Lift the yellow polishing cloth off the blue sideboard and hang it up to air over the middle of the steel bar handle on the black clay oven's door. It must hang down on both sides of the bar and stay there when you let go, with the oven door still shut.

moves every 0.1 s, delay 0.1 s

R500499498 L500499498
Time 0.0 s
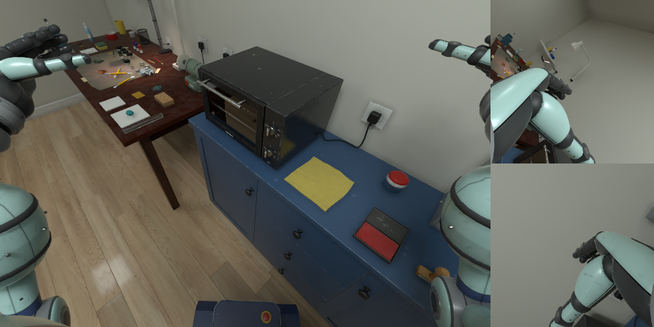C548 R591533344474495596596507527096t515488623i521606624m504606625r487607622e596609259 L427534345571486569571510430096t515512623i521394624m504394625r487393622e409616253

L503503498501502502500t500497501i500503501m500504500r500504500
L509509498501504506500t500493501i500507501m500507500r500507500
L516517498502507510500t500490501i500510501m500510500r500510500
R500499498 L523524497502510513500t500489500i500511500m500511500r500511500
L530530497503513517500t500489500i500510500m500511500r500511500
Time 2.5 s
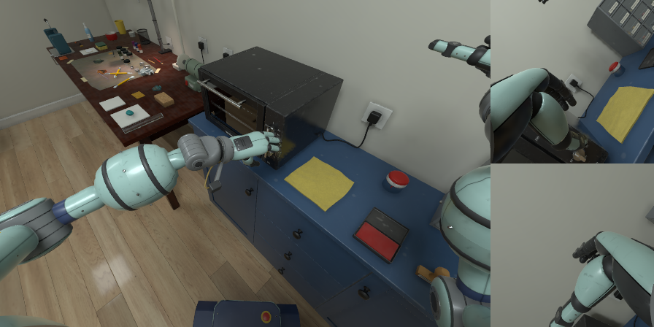C548 R591533344474495596596507527096t515488623i521606624m504606625r487607622e596609259 L518611352539582542414548485049t515485624i521421626m504421625r488420622e404590288

L548531507512508515500
L544528506510506512500
L538524505508505509500
L529518504505504506500
L521513502504503505500
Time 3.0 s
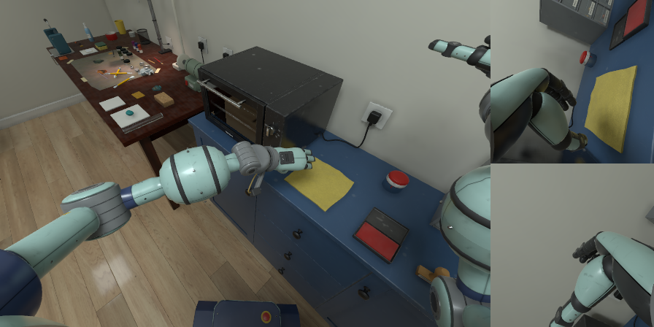C548 R591533344474495596596507527096t515488623i521606624m504606625r487607622e595609259 L542628358525580554404527506049t515485624i521421626m504421625r488420622e432590299

L513507500
hold
L501500496500500500500
hold
hold
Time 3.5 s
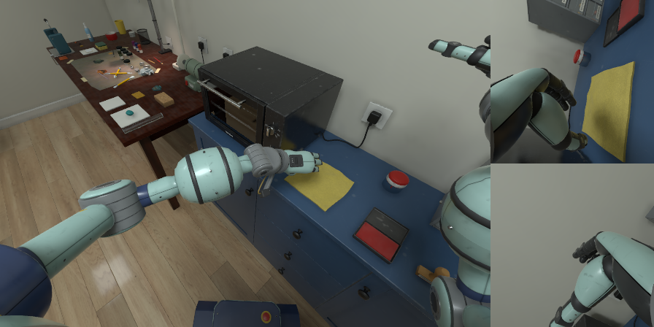C548 R591533344474495596596507527096t515488623i521606624m504606625r487607622e596609259 L545630359524580556403524507049t515485624i521421626m504421625r488420622e436590299

L500504498500500501500
L500511501500500504500
L501519503500500506500
L502523505500499507500
L501524504501499507500
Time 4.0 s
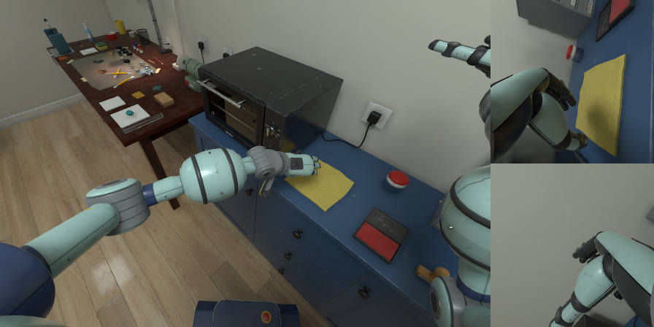C548 R591533344474495596596507527096t515488623i521606624m504606625r487607622e596609259 L546638361518581556402517507049t515485624i521421626m504421625r488420622e441590300

L501520502501500506500
L500516500500500504500
L500512499500500503500
L500512497
L500511497
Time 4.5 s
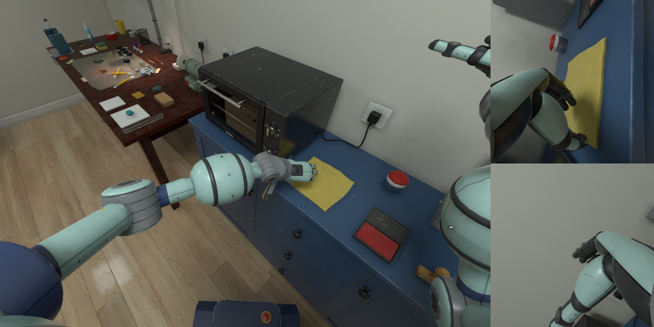C548 R591533344474495596596507527096t515488623i521606624m504606625r487607622e596609259 L546647363512582557401509507049t515485624i521421626m504421625r488420622e446590300

L500510496
L500508496
L500505496
hold
hold
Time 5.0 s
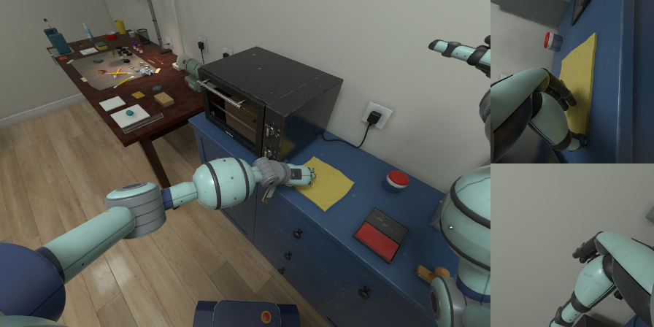C548 R591533344474495596596507527096t515488623i521606624m504606625r487607622e596609259 L546651364512582557401510506049t515485624i521421626m504421625r488420622e447591299

L500501495
L500503495
Lt501501500
hold
Lt503501500
hold
Lt503499500i500502500m500502500r500502500
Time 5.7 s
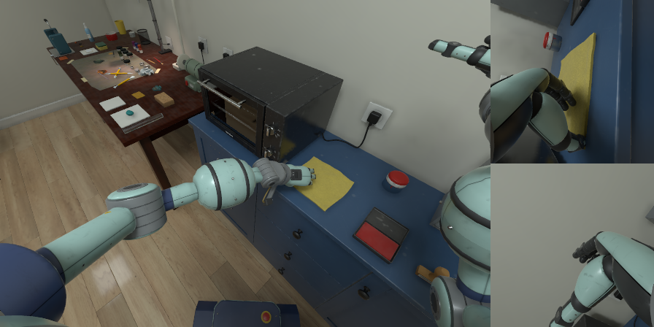C548 R591533344474495596596507527096t515488623i521606624m504606625r487607622e596609259 L546651364511581557401509506049t513485624i521421626m504421625r488420622e448592299

L499502495499500499500t502495501i500505500m500505500r500505500
L499503495499500498500i500505500
L499503495499501497500t502495500i500505500m500505500r500505500
L499502495499501497500t503495500i500506500m500505500r500505500
L499502495499500497500t504495500i500506500m500505500r500505500
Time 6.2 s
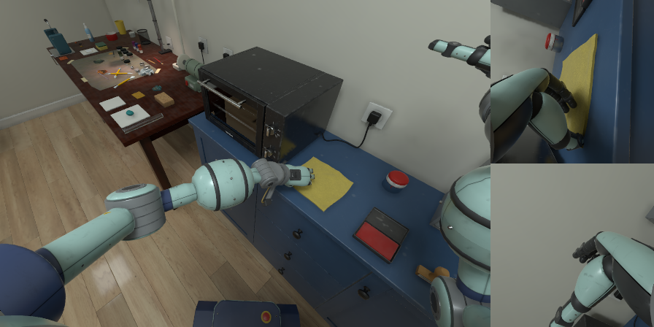C548 R591533344474495596596507527096t515488623i521606624m504606625r487607622e596609260 L546651364514581556401513507039t511481624i521427626m504427625r488427622e447592299

L500502495499500497500t504495500i500506500m500505500r500505500
L500502494499500497500t504495500i500506500m500505500r500505500
L499502494499500497500t504495500i500506500m500505500r500505500
L499502494499501497500t504495501i500506500m500505500r500505500
L499502494499501497500i500507500m500505500r500505500
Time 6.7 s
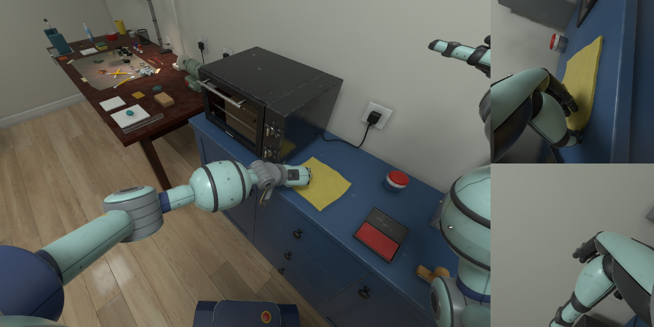C548 R591533344474495596596507527096t515488623i521606624m504606625r487607622e596609260 L546651364519581556402518507025t511476624i521436626m504435625r488435622e446593298

L499502493499500497500t504495500i500507499m500505500r500505500
L500502493499500497500t504494500i500507499m500505500r500505500
L501502493499501497500t504493500i500507500m500505500r500505500
Lm500505500r500505500
L499502492500500499500t504495500i500506500m500505500r500505500
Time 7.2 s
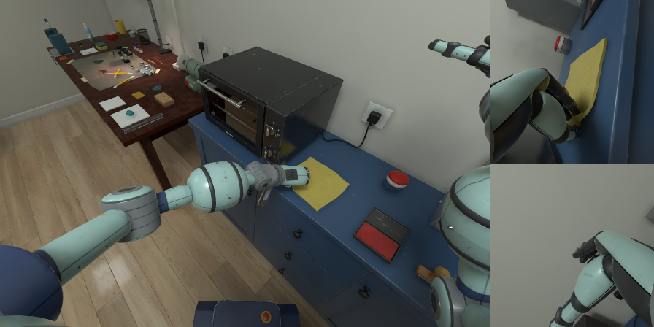C548 R591533344474495596596507527096t515488623i521606624m504606625r487607622e596609260 L546651364523580556403523507009t512468624i521445626m504443626r488442622e445593298

L499502492t503495500i501507499m500505500r500505500
Lt503495500i501508498m500505500r500505500
Lt502495500i500504499m500506500r500505500
Lt502494500m500506499r500505500
Lt502492498i499507498m500503498r500505500
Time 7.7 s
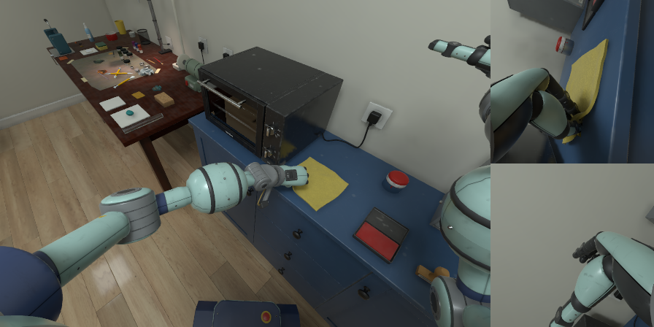C548 R591533344474495596596507527096t515488623i521606624m504606625r487607622e596609260 L546651364523579556403524507002t513465625i521447626m504448627r488450622e444594297

L499501493t504476491i498517493m501508495
L499495493t507462481i497526488m501513493
L498486493499500500500t508457476i498529485m501515492
L498477494500499499500
L497472494500498499500
